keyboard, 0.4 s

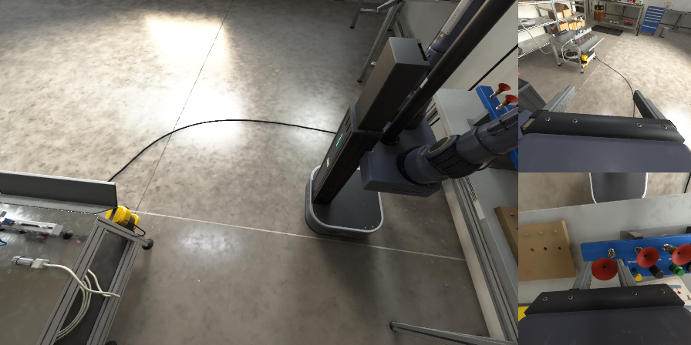R 970 576 393, 0 100 0, 14 0 99, 43. L 488 438 1087, -89 41 -20, -21 0 98, 110. Base. Camera 735, 0 87 50, 100 0 0

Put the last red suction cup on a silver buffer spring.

R> d2 f12 w13 x13
